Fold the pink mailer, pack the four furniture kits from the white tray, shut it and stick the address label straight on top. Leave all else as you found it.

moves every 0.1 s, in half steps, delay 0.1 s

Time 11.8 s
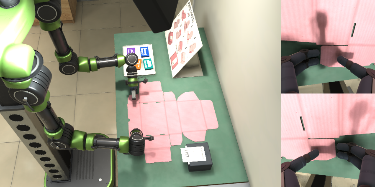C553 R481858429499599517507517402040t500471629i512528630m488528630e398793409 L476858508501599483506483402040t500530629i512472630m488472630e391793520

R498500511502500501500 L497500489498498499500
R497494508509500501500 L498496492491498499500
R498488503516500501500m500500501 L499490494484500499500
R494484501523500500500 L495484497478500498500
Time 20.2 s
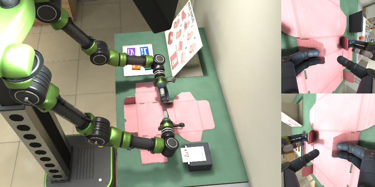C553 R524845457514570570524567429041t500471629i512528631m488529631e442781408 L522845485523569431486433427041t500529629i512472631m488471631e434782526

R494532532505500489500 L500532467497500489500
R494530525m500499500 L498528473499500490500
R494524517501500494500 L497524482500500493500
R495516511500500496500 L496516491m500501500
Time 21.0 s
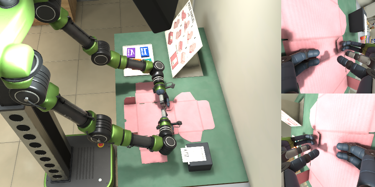C553 R524849462517568571527566430040t500471629i512528631m488527630e443780409 L522849481526568431483433428040t500529629i512472631m488473630e435781524

R498418450495502504500 L492418551506498506500
R483414421483504508500 L472416575516496512500
R466426396469504516500 L451428597527496521500
R441456371456500517500 L424458618542500524500m500500499
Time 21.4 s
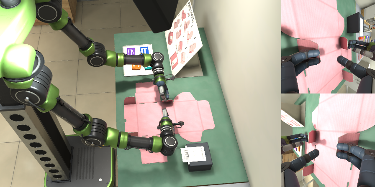C553 R522837451515574566523562425040t500471629i512528631m488528631e434785407 L520837491523574437488437423040t500529629i512472631m488472631e426785526

R422488357446496515500 L401488632552506523500
R410520345440488510500 L390518641558512517500
R413540342439484507500 L389538643557516514500
R425558352445480506500 L405558634554520512500
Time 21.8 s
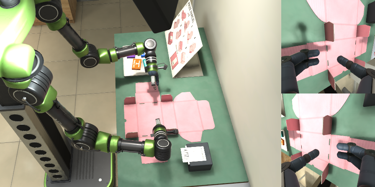C553 R510837427507591541523538411040t500471629i512528631m488528631e424788404 L504837513513591460490461409040t500529629i512472631m488472630e416789527

R441570371451478507500 L424572618548522514500
R463574401460478508500 L448576590540522515500
R480570431469482509500 L469570565529518514500
R490548459480488506500 L483548539518514509500
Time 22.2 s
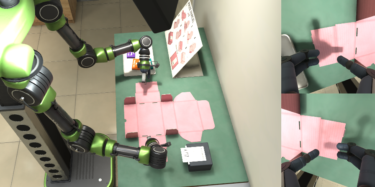C553 R502849409501598519532518407040t500471629i512528631m488528631e424788402 L494849530503598481481482404040t500529629i512472631m488472630e415789529

hold
L496508507
R496502500 L497502501502500501500
hold
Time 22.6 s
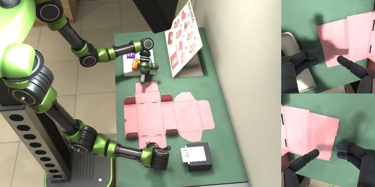C553 R501852406499599514534514407040t500471629i512528631m488528631e425788402 L493852533500599484478485404040t500529629i512472631m488472630e416789529

hold
hold
hold
hold
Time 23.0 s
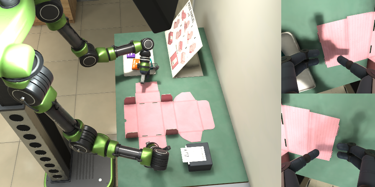C553 R501852406499599514534514407040t500471629i512528631m488528631e425788402 L493852533500599485479485403040t500529629i512472631m488472630e416789529

L499498502
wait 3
R500514500500500504500 L499516497501500503500
R501530503500500507500 L501530494500500507500
R501536506500500507500 L501536494
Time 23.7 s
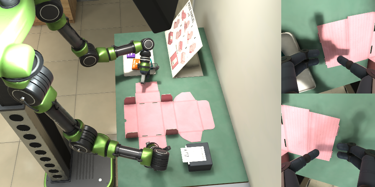C553 R501854406497599514534515407040t500471629i512528631m488528631e426788402 L493854533499599485479485403040t500529629i512472631m488472630e417788530

R501530506 L501530494
R497518508 L501520491
R496508510 L499508490
R495502511 L499502487
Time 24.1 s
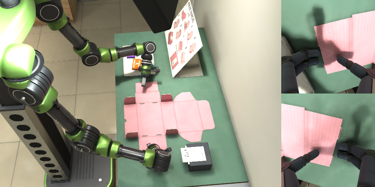C553 R502858407495599514534515407040t500471629i512528631m488528631e428787402 L494858531497599485479485403040t500529629i512473630m488472630e419788530

R497498512 L497500486
R499494509500500493500i500500499 L497496489500500493500m500500501
R499488506501500484500 L497488493501500484500
R497482505502498471500 L498482496502500471500
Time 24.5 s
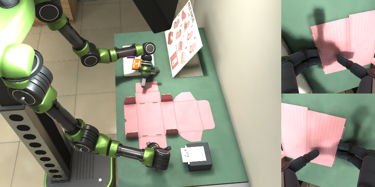C553 R502858409498599514534514407042t500471629i512531631m488528631e426788403 L494858530500599485479486403042t500529629i512469631m488472631e417788529

R495476504504500460500i500496499 L496476495501500461500
R495474504505504458500 L497474493500496458500i500504499
R496474507506512464500i500495499 L498476492500488462500
R502476508509526475500i500494498 L503476492495474474500i500505499
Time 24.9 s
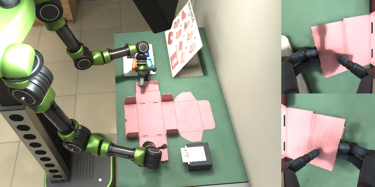C553 R502854409518597516534509406042t500471629i512531631m488528631e414791405 L494854529520597486479491403042t500529629i512469632m488472631e406791526

R508474510513540487500i500494498 L508474491490460486500i500506498
R512472507515550495500i500493498 L511470493485450493500
R512466507517554499500 L512466496483446497500i500506498
R508458510514548500500 L510458492485452498500m500501499
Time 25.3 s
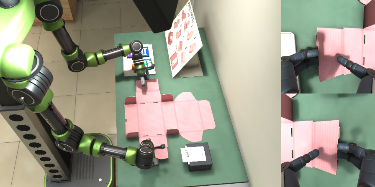C553 R504849411528595517508515401040t500471629i512527630m488529631e407792406 L497849529530594487505484401041t500529629i512473630m488471631e399793523

R505450515513538499500 L507450488488462497500i500504499
R502444520 L504446479
R499444528506512499500i500501500m500498499 L503442473i500499500
R497442536i500503501 L502440463498496499500i500497501m500503499
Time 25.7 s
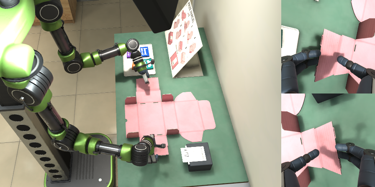C553 R505842413530594517496519402039t500471629i512525629m488530631e403793407 L497842526532594487517480404040t500529629i512475630m488470631e395793522

R497440543m500497499 L501438456
R493438552504498500500 L501438449496500500500
R493438560510498499500 L502438440492502497500m500504499
R491442567514496500500i500501500m500496499 L502444433486504496500i500499500
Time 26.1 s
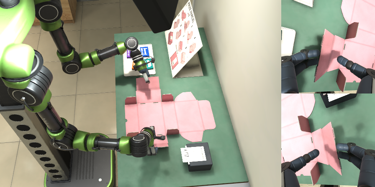C553 R504832421531593519496521402041t500471629i512527630m488530631e402793408 L498832519533593485518479404041t500529629i512473630m488471630e394793521

R490448572517496499500 L502448428482506496500
R491456579518494497500 L502456421480506494500m500503500
R490464584521494497500 L503462417480506494500
R490474588521494497500 L503472412480506494500
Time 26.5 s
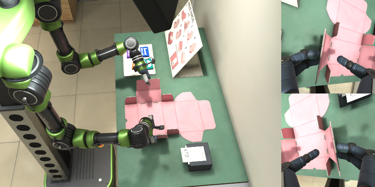C553 R503825433531591528498530405040t500471629i512528630m488527630e401793409 L499825506534591476514469406040t500529629i512472630m488473630e393793520

R490480588521494497500 L503480412480506494500
R491490582517494499500 L503492417483504497500
R492498573 L502500426m500500501
R494502555m500500501 L502502444494502499500
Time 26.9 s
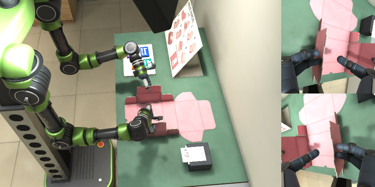C553 R502822447531588538501539408039t500471629i512528630m488527630e400793409 L499823493535587467511461409040t500529629i512472630m488474630e392793520

hold
R498496499496502500500 L497496501504500500500
R501490465488504500500 L496490533511496502500m500499500
R505488432480506502500 L495488568521494504500
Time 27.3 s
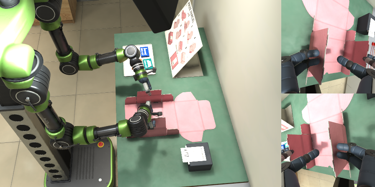C553 R502822449531588536501538407040t500471629i512528630m488527631e400793409 L499823490535588468511462408040t500529629i512472630m488473631e392793520

R508492408473508502500m500501500 L494492593527492505500
R510500390467510503500 L493500609532490508500
R511508384466512502500 L493508616534488510500
R509506399467510503500 L493506602532488508500
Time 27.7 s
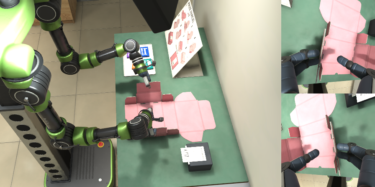C553 R504822433531593520496523403040t500471629i512528630m488528631e401793409 L499822507533593483517477404040t500529629i512472630m488472631e394793520

R501500423471508501500 L499500577528492508500
R471498463479504489500 L524496536520498513500
R437500499484500476500 L554498503512504519500
R403508527489496460500 L582506474506510528500
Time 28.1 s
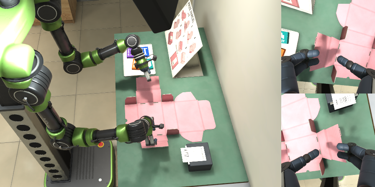C553 R501823424535593507494510401040t500471629i512528630m488528631e397793409 L502823516527596496520490403040t500529629i512472630m488472631e400792521

R388514543491492450500 L596514456504512531500
R383526552491490443500 L598528448504514535500
R389540553493490439500 L592540444504516535500
R402558552492490441500 L579556445504516535500
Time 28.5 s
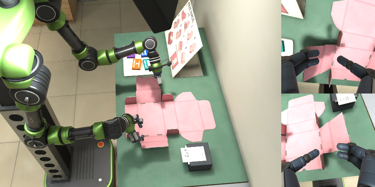C553 R484826432560580505501506400040t500471629i512528630m488528631e365788408 L517827509508600497514496401040t500529629i512472630m488472631e424786522

R416570547492490445500 L563566448503514533500
R435570537494492454500 L545566458503510525500
R451560526494494464500 L530558467502508520500
R470540514 L515538479
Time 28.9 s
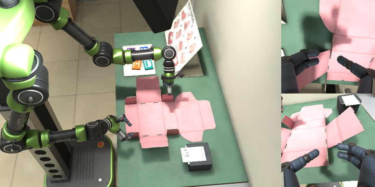C553 R473837439580560506507501400040t500471629i512528630m488528631e349780398 L526838501491600499507500400040t500529629i512472630m488472631e442777519

R483520508497500489500 L506520490
hold
hold
L497500501500500500500
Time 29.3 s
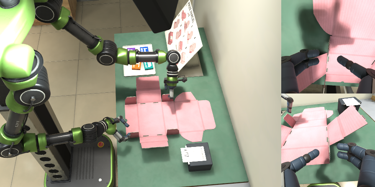C553 R472839440582557505507499400040t500471629i512528630m488528631e349779395 L526840500490599499507500400040t500529629i512472630m488472631e445775519

hold
hold
R506508499t500505500i500495500m500495500 L500508500t500495500i500505500m500505500
R510516499 L503516502
R514526500t500505500i500495500m500495500 L502526504t500495500i500505500m500505500
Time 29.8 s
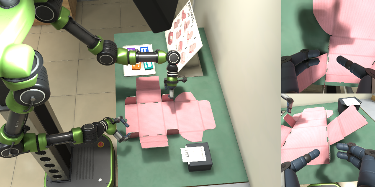C553 R472840440582557505507500400034t500474629i512525630m488525631e350780395 L527841500489599499507500400034t500526629i512475630m488475631e446774519

R516532501t500505500i500495500m500495500 L502530504t500495500i500505500m500505500
R516534501501498503500t500505500i500495500m500495500 L501534503t500495500i500505500m500505500
R513534501t500505500i500495500m500495500 L500534500t500495500i500505500m500505500
R509528501500500504500t500505500i500495500m500495500 L500528500t500495500i500505500m500505500
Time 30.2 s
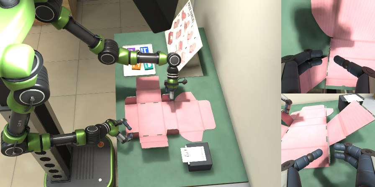C553 R475845440581558506507500400022t500480629i512519630m488519631e353782398 L527847500489599499507500400022t500520629i512481630m488481631e447773519

R504522500t500505500i500495500m500495500 L500522500t500495500i500505500m500505500
Rt500505500i500495500m500495500 Lt500495500i500505500m500505500
Rt500505500i500495500m500495500 Lt500495500i500505500m500505500
Rt500505500i500495500m500495500 L497500501t500495500i500505500m500505500
